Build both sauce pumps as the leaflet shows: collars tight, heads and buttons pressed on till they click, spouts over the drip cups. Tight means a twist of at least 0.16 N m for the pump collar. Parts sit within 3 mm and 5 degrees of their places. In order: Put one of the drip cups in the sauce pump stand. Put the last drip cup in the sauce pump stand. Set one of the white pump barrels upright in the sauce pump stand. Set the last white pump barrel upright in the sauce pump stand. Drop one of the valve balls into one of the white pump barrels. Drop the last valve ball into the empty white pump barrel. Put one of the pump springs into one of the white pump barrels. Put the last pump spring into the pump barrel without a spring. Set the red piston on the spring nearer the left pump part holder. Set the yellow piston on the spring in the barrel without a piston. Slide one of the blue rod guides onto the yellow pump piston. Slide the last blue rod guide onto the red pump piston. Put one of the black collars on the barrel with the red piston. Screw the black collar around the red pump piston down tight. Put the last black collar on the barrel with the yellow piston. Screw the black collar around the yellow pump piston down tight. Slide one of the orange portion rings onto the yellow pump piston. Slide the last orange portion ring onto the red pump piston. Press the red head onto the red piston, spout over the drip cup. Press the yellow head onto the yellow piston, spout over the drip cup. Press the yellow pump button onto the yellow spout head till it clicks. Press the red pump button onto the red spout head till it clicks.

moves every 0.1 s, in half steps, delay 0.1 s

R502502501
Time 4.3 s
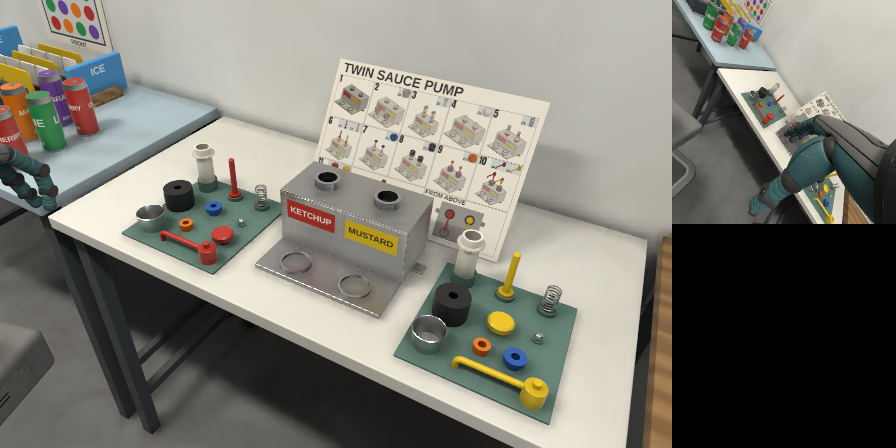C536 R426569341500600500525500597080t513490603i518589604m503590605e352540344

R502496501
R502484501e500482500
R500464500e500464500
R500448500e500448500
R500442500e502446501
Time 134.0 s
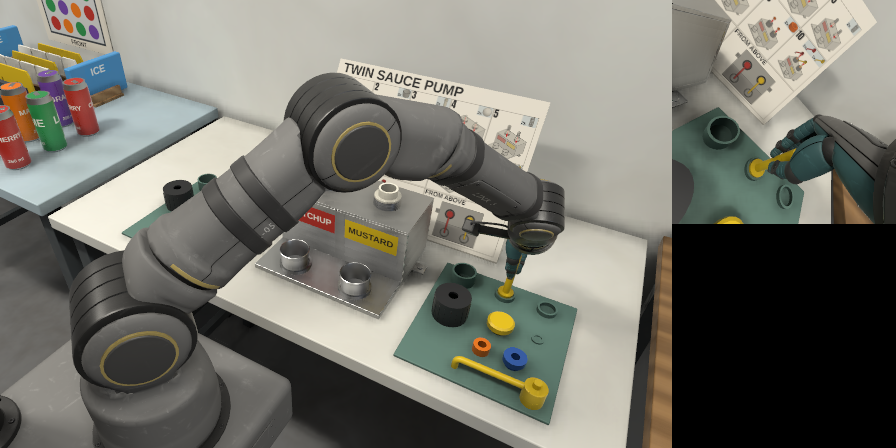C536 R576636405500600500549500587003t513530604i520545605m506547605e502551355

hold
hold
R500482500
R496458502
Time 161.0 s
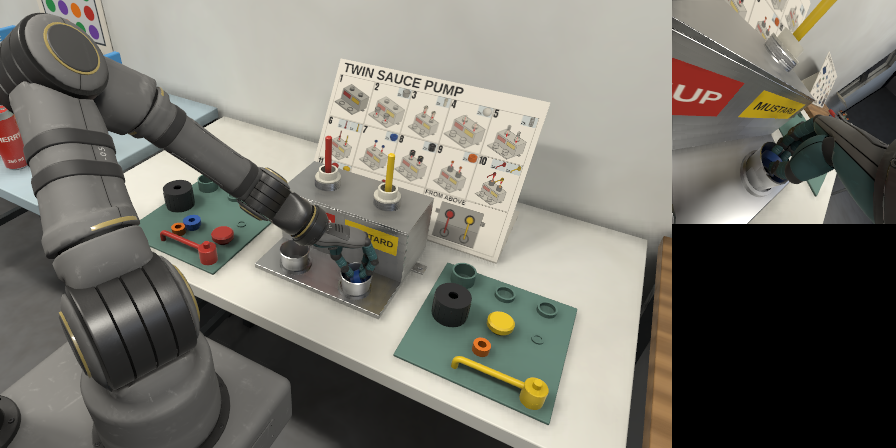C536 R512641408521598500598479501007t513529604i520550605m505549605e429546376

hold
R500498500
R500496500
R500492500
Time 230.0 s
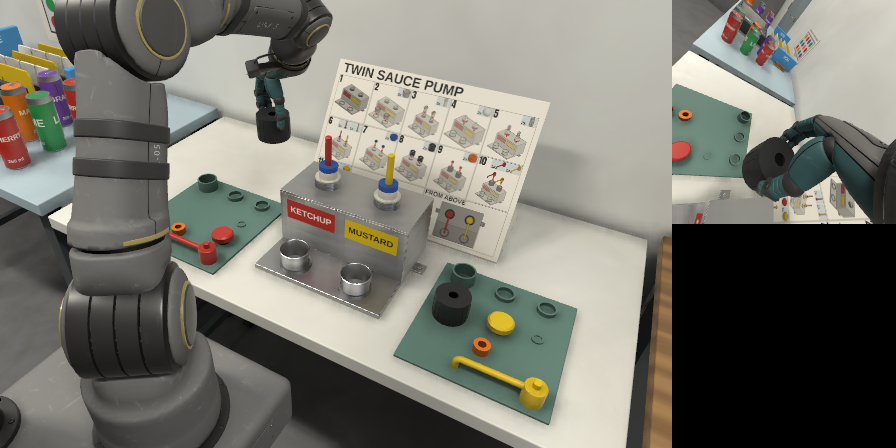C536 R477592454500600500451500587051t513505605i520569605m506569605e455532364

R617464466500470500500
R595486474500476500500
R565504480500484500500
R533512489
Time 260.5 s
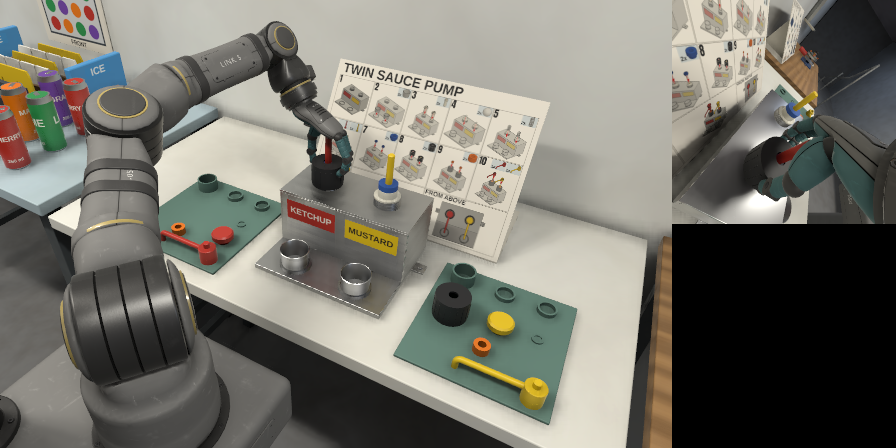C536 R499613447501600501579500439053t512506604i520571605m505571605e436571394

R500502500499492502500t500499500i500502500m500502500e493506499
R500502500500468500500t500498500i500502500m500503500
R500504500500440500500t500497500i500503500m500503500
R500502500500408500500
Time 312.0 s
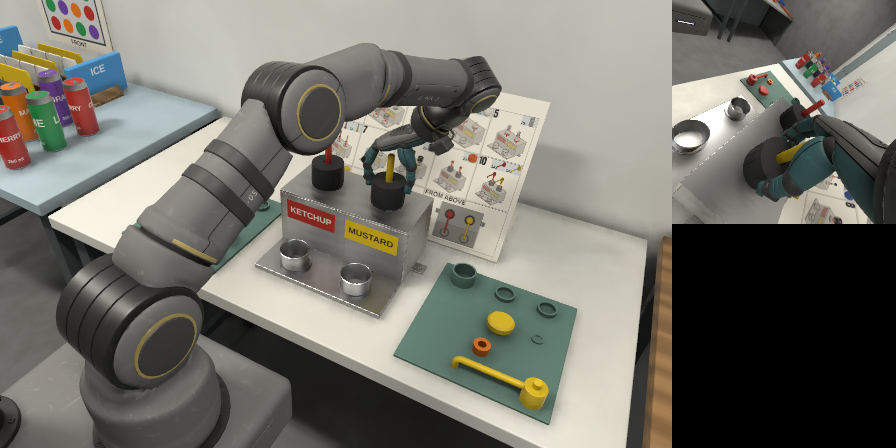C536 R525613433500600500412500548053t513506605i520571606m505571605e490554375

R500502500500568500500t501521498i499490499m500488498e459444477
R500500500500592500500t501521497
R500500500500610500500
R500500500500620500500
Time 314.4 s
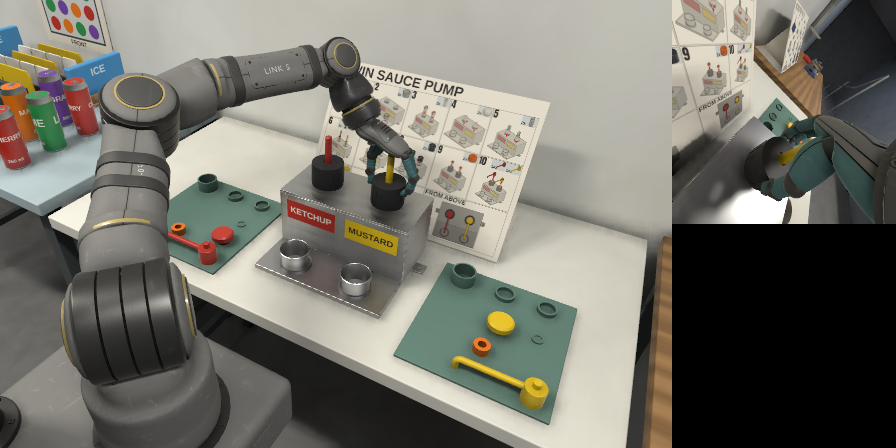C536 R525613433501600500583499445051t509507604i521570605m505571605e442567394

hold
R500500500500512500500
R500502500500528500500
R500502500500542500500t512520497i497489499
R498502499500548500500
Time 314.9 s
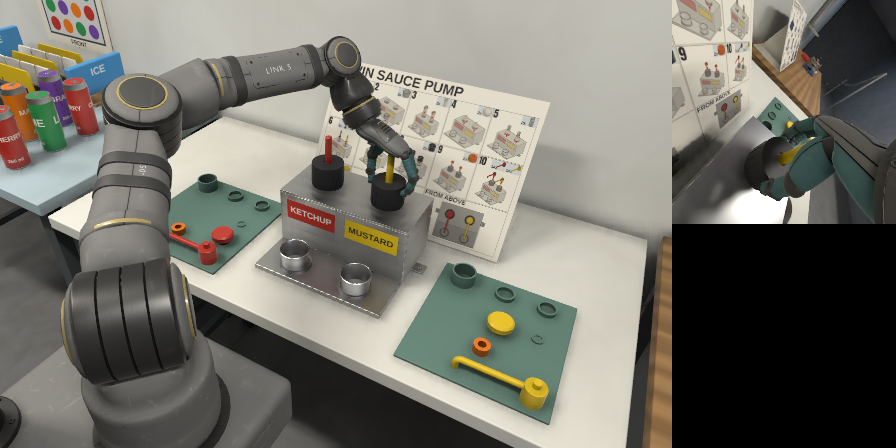C536 R525613433501600500581499441051t510507604i521570605m505571605e443568394

R498500499500538500500
R500502500500524500500t514521497
hold
hold
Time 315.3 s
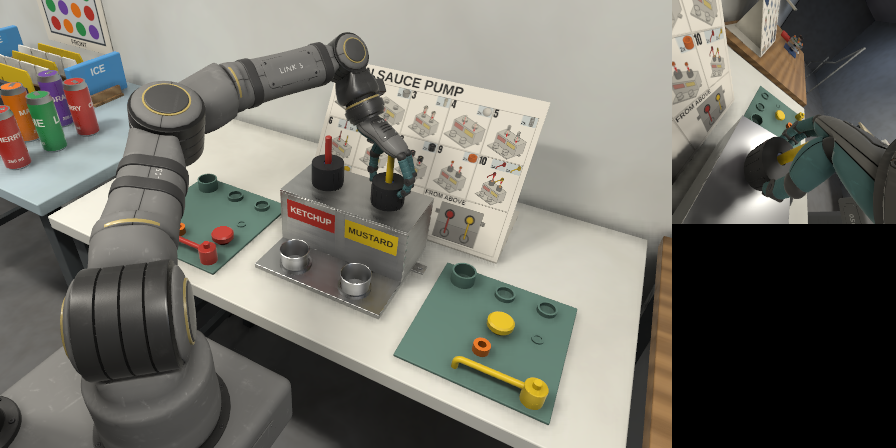C536 R525613433501600500567499425050t507508604i521570605m506571605e449570396

hold
Rt511514500i498493500m498491499
Rt503503500i499498500m500498500
Rt500499500i500501500m500501500
Rt500499500i500501500m500501500
Rt501498500i500502500m500502500
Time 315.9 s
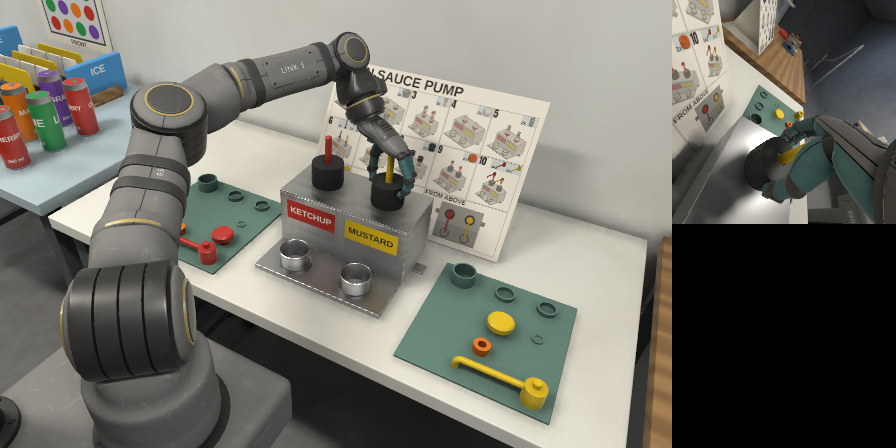C536 R525613433501600500565499424053t507506604i521571605m506572606e450570396

Rt501498500i500502500m500502500
Rt502493500i500507500m500506500
Rt503493500i499507500m499507500
Rt504495501m499504500
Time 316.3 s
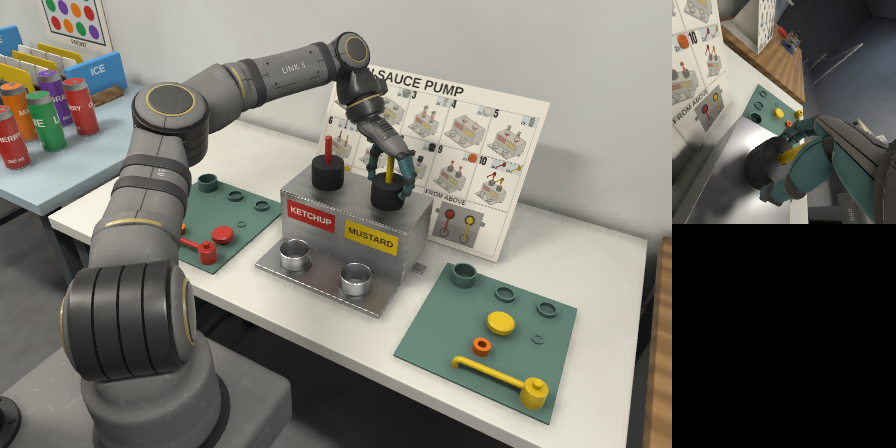C536 R525613433501600500565499424063t508501604i521577606m506577606e450570396

hold
Rt502500500
Rt502501500
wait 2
R500472500
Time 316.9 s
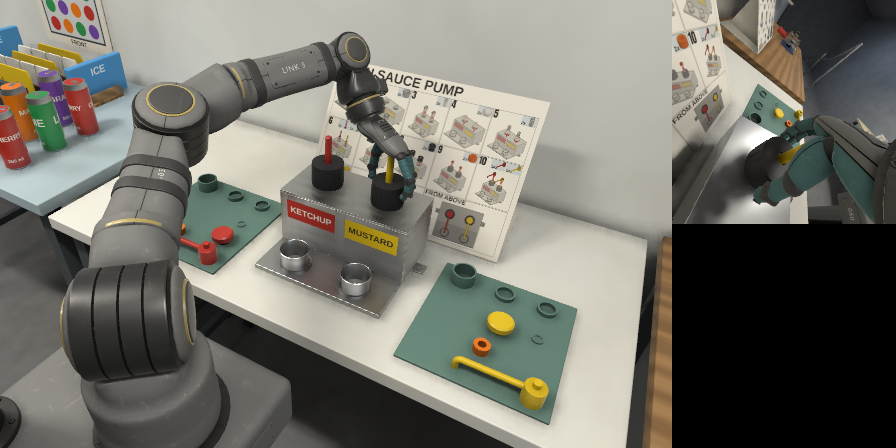C536 R525613433501600500565499424069t513499605i520580605m505580606e450570396

R500442500
R500416500502496501500
R501416498500490500500
R503428497500478500500
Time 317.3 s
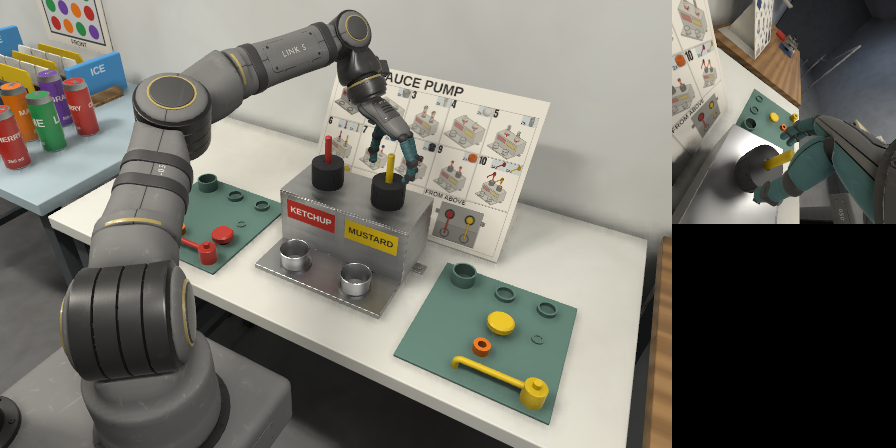C536 R525603433501600500565500424069t513499605i520580605m505580606e452567395

R505444491500466500500e475470486
R511470481500458500500
R520492467500456500500
R524510460500454500500
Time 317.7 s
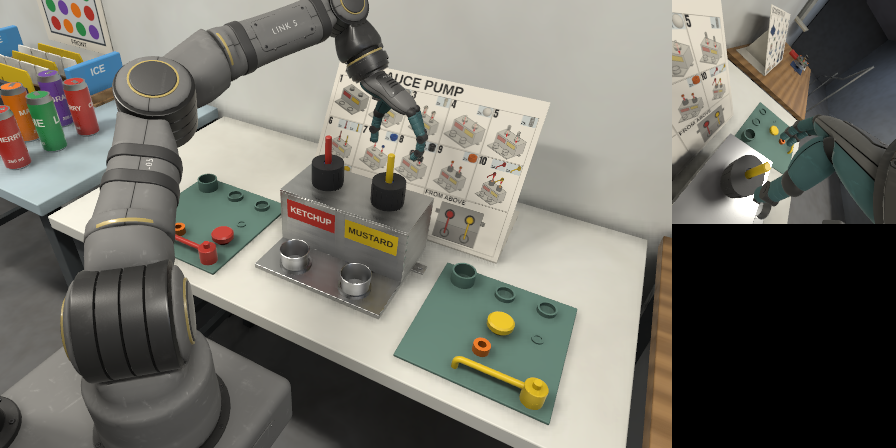C536 R526594431501600501579500439069t513499605i520580605m505580606e449562392

R525520459500454500500
R523524459500454500500
R523526459498454499500
R523528459498454499500
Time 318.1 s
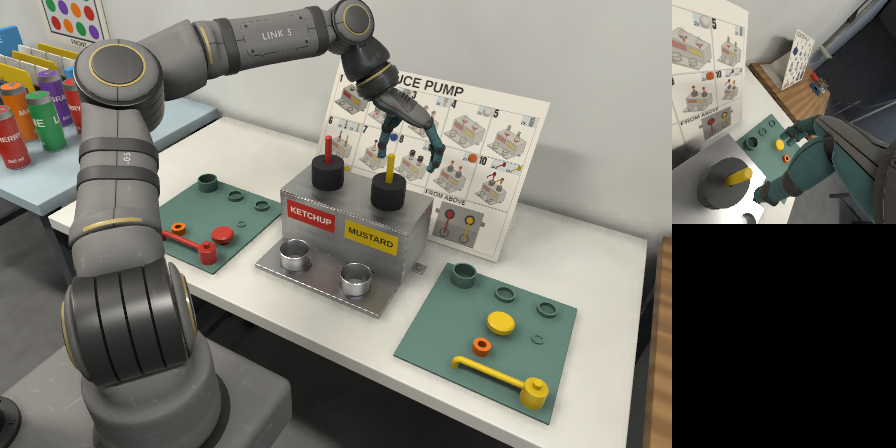C536 R531597424500600501593500463069t513499605i520580605m505580606e441555388

R524528460500454500500
R523530462500456500500
R523530462500456500500
R522532463500454500500
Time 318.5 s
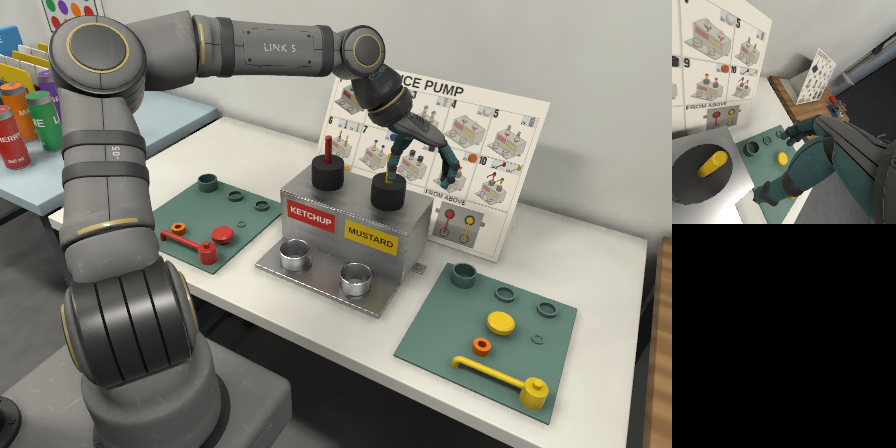C536 R535601417500600500599500490069t513499605i520580605m505580606e439548381

R523530462500454500500
R523532462500454500500
R523532462500454500500
R522532463500454500500
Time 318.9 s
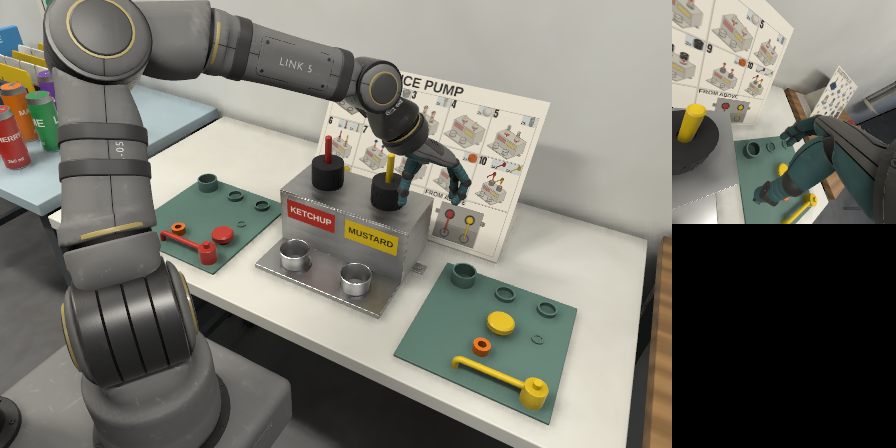C536 R538606411500600500598500518069t513499605i520580605m505580606e444538373

R522532463500454500500
R522532463500454500500
R522532463500454500500
R522530463502454501500
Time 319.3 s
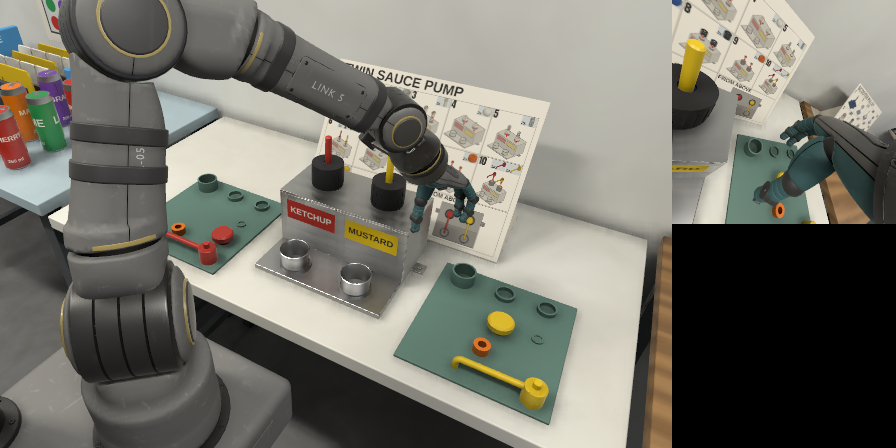C536 R542612404500600500590500544069t513499605i520580605m505580606e456530361

R520530465500454500500
R522530463500454500500
R522532463500454500500
R523532464500454500500
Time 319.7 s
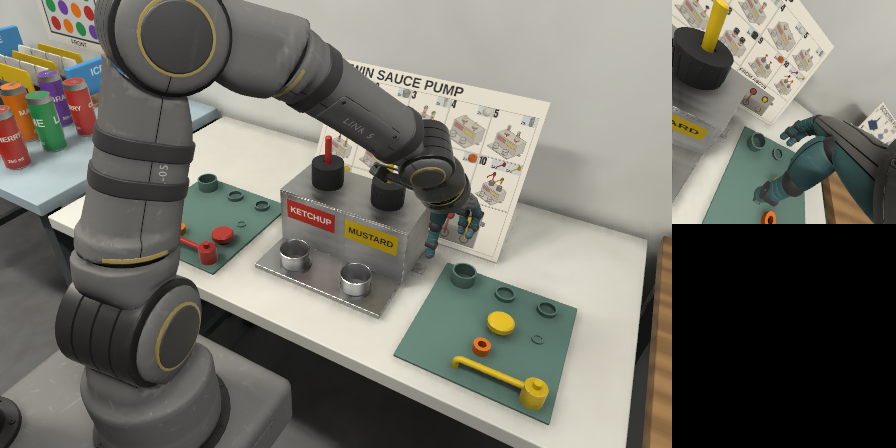C536 R546617398500600499574501567069t513499605i520580605m505580606e467528352

R523534464501454498500
R522534466501454498500
R522534466500454500500
R520534465500452500500
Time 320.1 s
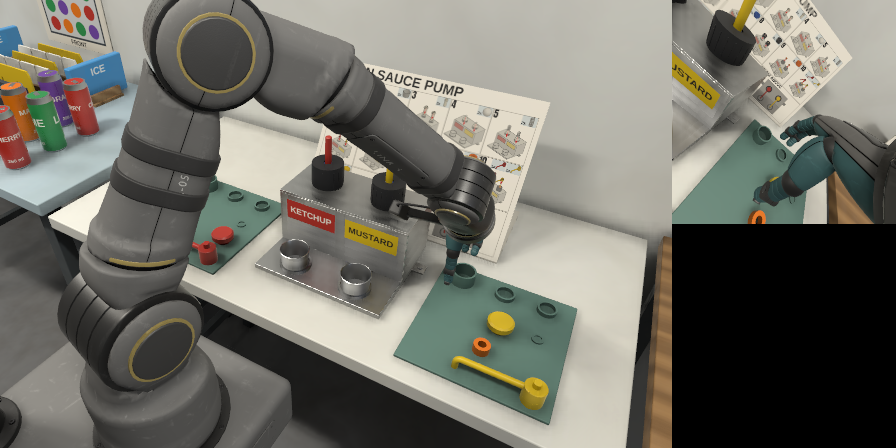C536 R549622392500600500554500584069t513499605i520580605m505580606e475530351

R520536465500452500500
R520536465502454501500
R520536465500454500500e556536512
R519538466500454500500
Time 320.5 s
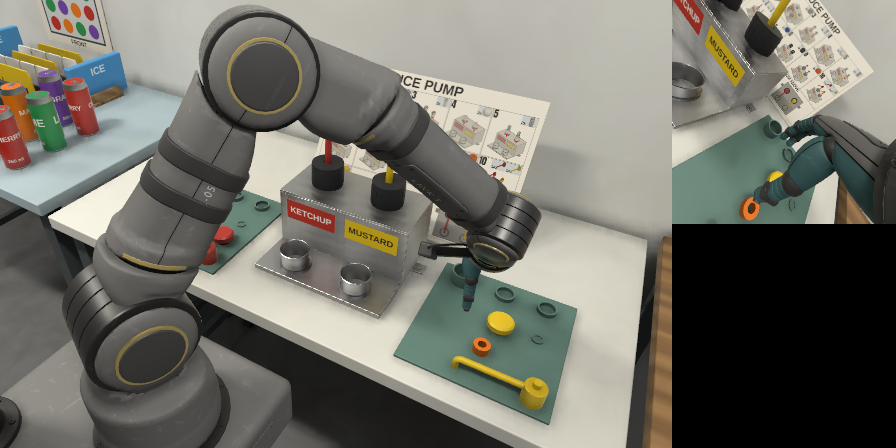C536 R553628386500600500528500596069t513499605i520580605m505580606e485535352

R519538466500454500500
R519538466500456500500
R519538469500456500500
R516538472500460500500
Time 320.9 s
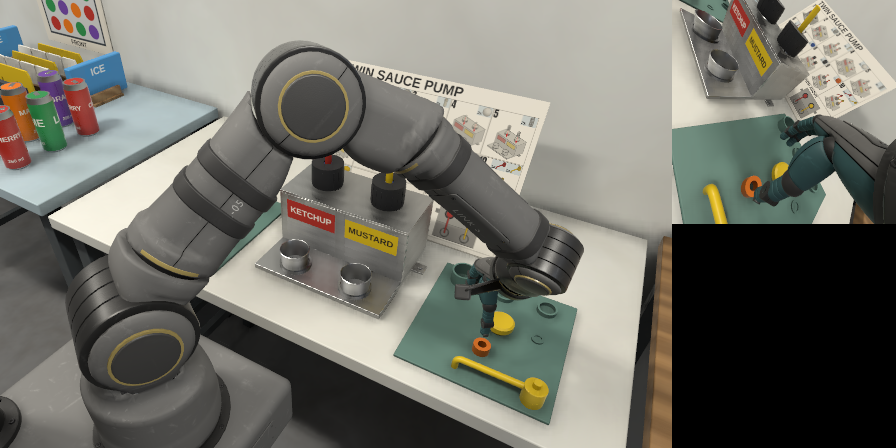C536 R556634380500600500500500600069t513499605i520580605m505580606e494542353

R515538476500468500500
R509528484500480500500
hold
hold
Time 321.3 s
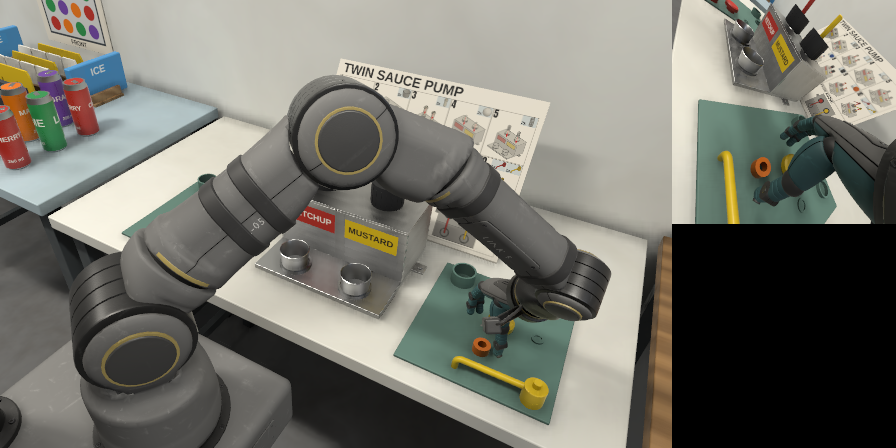C536 R559640376500600500482500598069t513499605i520580605m505580606e502549352

hold
R501524498t500502500i500498500m500498500
R501546498t500508500i500492500m500492500
R501556498t500511500i500489500m500489500
R500546500t500511500i500489500m500488500
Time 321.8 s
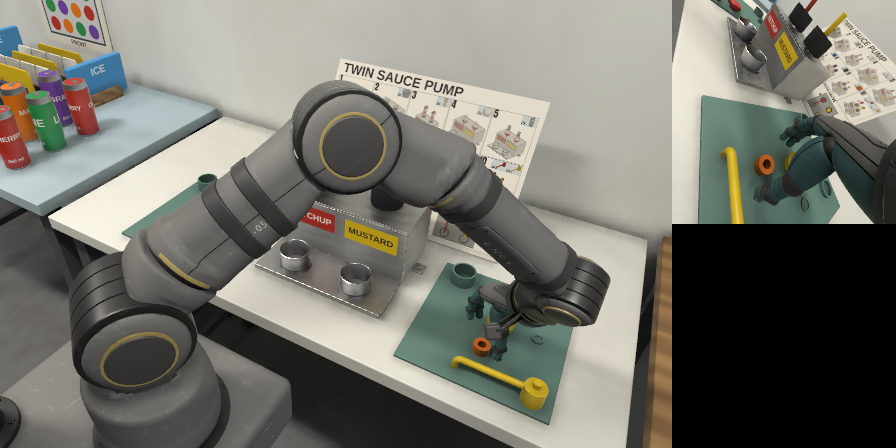C536 R559643376500600500482500598063t513501605i520577606m505577606e503551352

R500528500498500499500t500501500i499500500m500499500
Rt500508500i499497500m500496499
Rt500503500i500496500
Rt500503500i500496500m500496500
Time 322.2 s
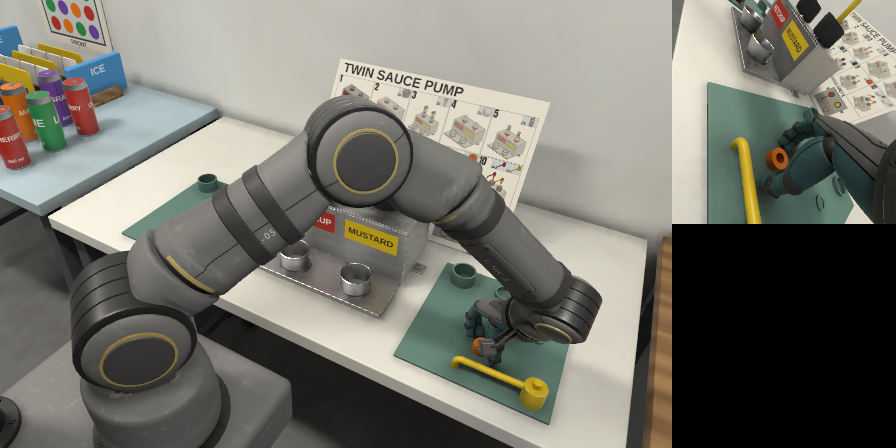C536 R559649376500600500482500598047t513510605i520570606m505569605e505554352

Rt500503500m500498500
Rt500508498i500496499m500496499
Rt500501500i500497500m500498500
Rt500504500i500495500m500496500
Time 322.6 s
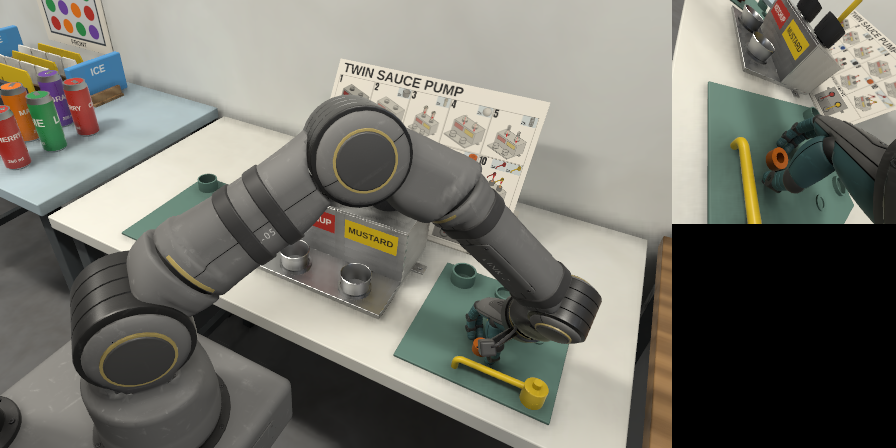C536 R559649376500600500482501598033t513517604i520564605m505563604e505554352

Ri500496501m500496501
Rt500504500i500495500m500496500
Rt500504500i500494500m500495500
Rt500504500i500493499m500495500
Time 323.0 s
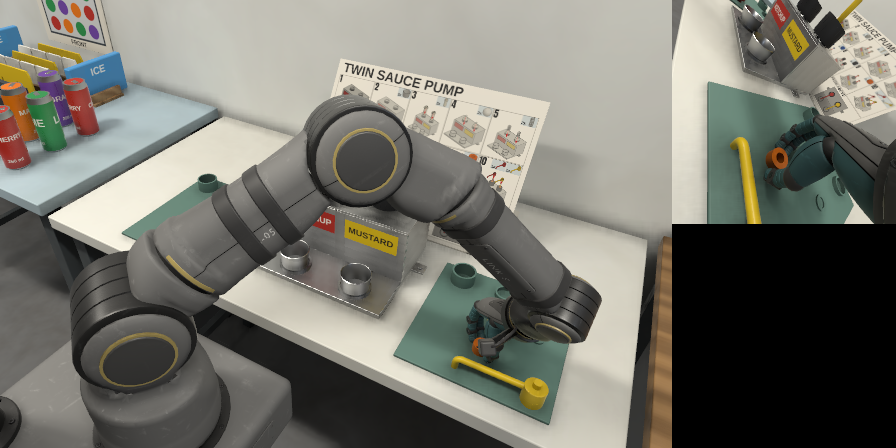C536 R559649376500600500482501598026t513520604i520559606m505559605e505554352

Rt500504500i500494500m500495500
Rt500499500i500499500m500495500
Rt500501500i500499500m500499500
Rt500507498i500497499m500499499
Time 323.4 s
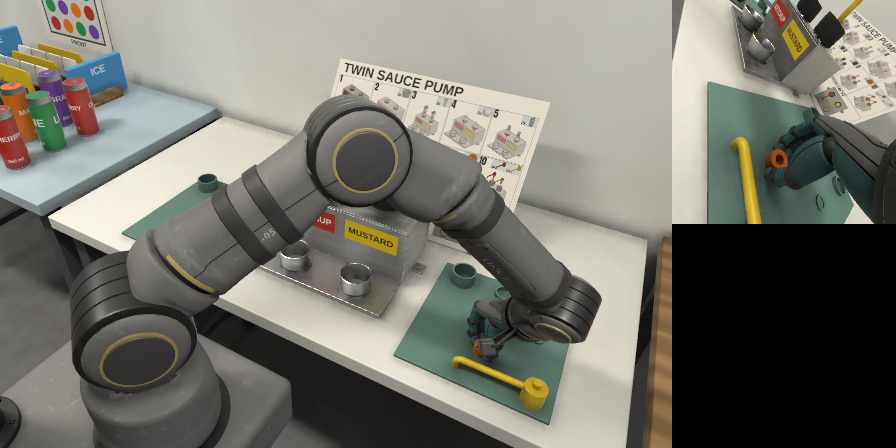C536 R559649376500600500482501598021t513520605i520554606m505554606e505554352

Rt501513497i499495498m500497498
Rt501510498
Rm500496499
Ri500495499
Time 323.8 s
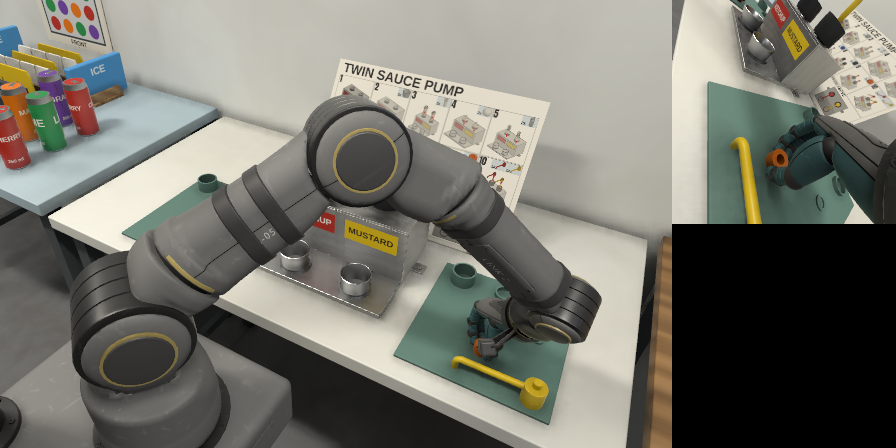C536 R559649376500600500482501598019t513523604i520554605m505555605e505554352

Rt501509498
Rm500495498
Rt501510498
R500498500
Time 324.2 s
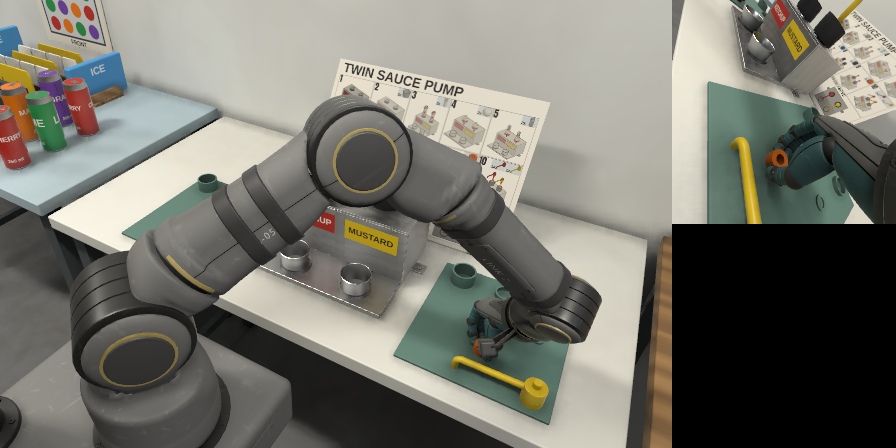C536 R559649376500600500482501598019t513523604i521553605m506555605e505554352

R500478503
R496454507500502500500i499495498
R487424524500506500500t501511497
R475406541500510500500
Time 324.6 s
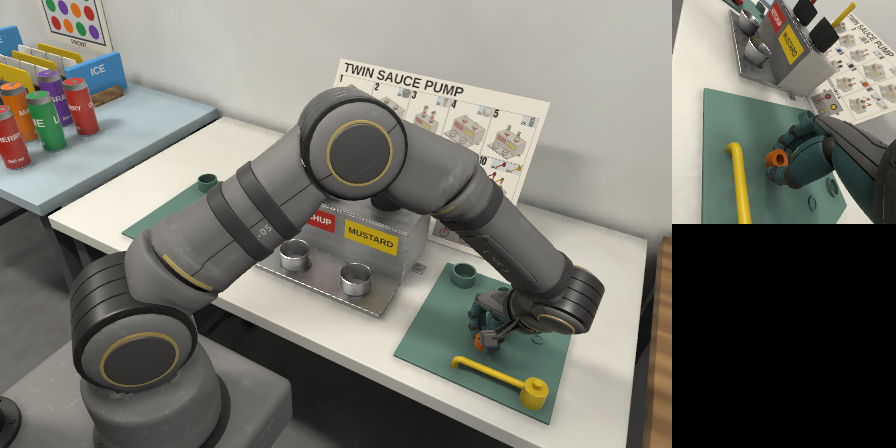C536 R559644376500600500483501598018t513523605i521553605m506554605e504552352

R464398559500510500500t502512497i499494499m499495498
R457402571502510501500m499494498
R455408580500510503500
R451412584500512503500
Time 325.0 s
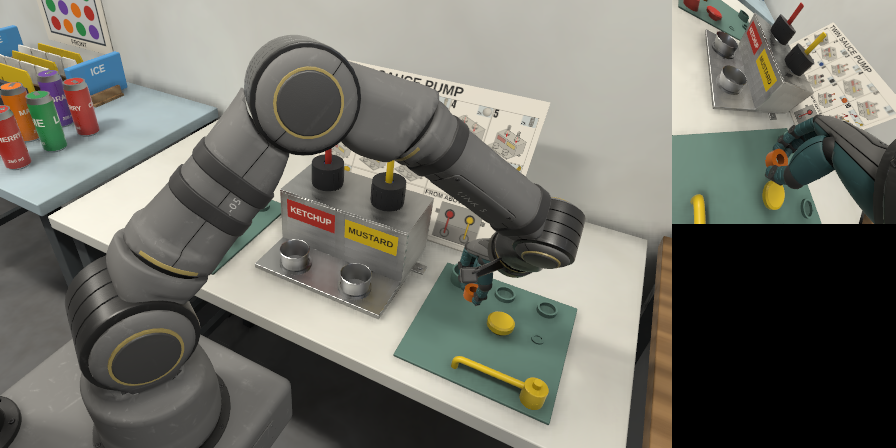C536 R553626386501600500489500599018t513523605i521553605m505554605e493541353

R449416589499512502500
R445420590500512500500
R447422592500510500500
R446424593502510501500
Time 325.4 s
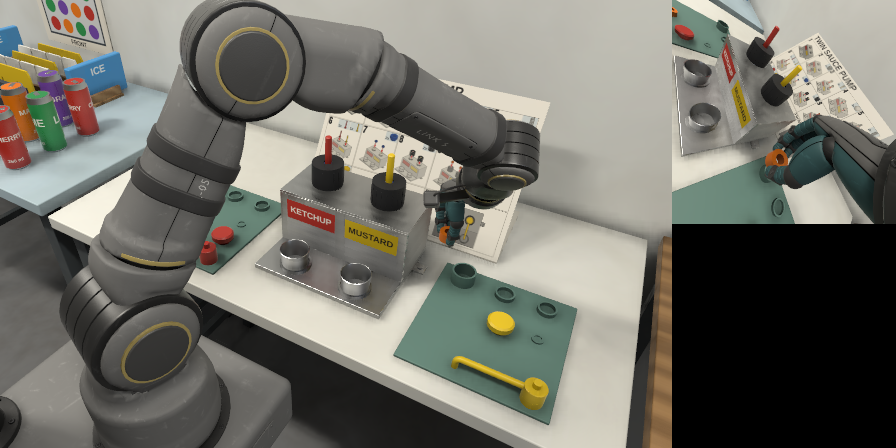C536 R543611402500600499496501600018t513523605i521553606m505554605e481533353

R444428595502510501500
R443432596502512501500
R443434596500512500500
R444440595500512500500
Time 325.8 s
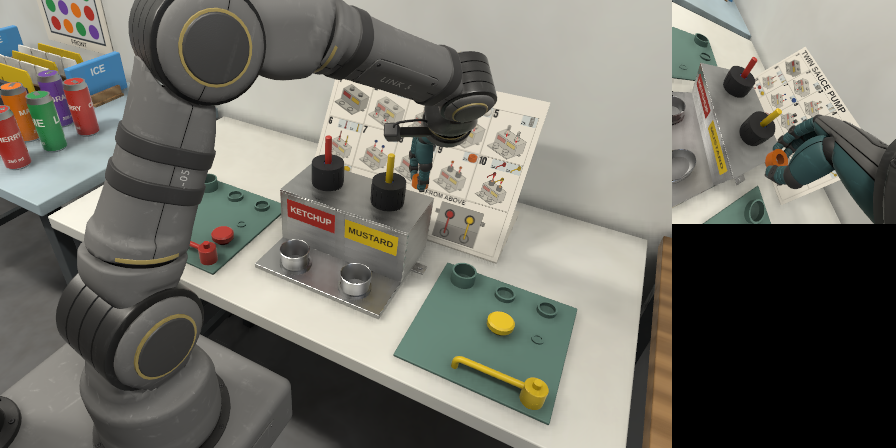C536 R533598418499600499502501600018t513523605i521553606m505554605e473530353

R453458581
R465476562503506500500
R480492535
hold
